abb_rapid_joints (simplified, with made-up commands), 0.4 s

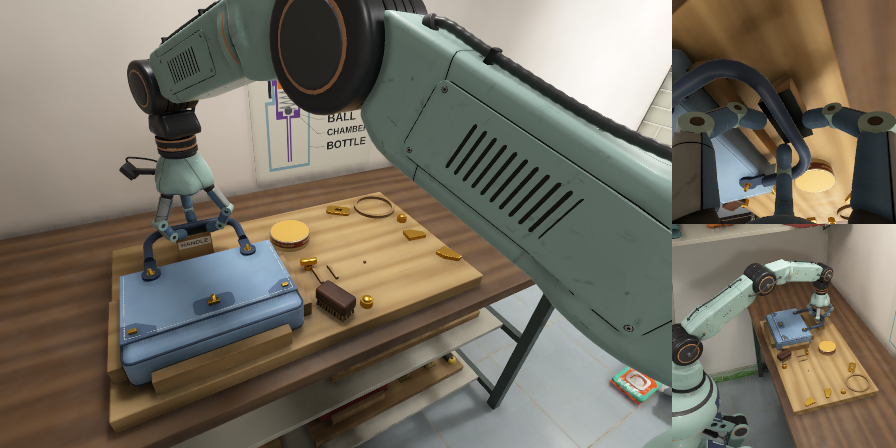R joints -23 52 49 -3 71 80, 588 258 87, -4 0 -100, 55 -84 -2, 41, tips 0 -28 132, 26 15 133, -24 14 133. Torso joints 201. Base. Camera 12 278 462, 73 -40 -56, -45 -89 4
MoveAbsJ [-22.7,52.5,49.0,-3.1,70.8,80.4], v10, fine, tool0;
g_MoveTo 41.0;
Set_thumb [0.0,-28.0,132.3];
Set_index [25.5,14.6,133.1];
Set_middle [-24.3,14.2,132.6];
Set_torso [201.3];
Set_base [0.0,0.0,0.0];

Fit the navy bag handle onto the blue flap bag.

MoveAbsJ [-20.5,49.6,50.7,-2.5,72.1,70.8], v100, fine, tool0;
g_MoveTo 49.5;
Set_thumb [0.0,-33.0,134.3];
Set_index [28.6,16.6,134.0];
Set_middle [-28.3,16.2,133.6];
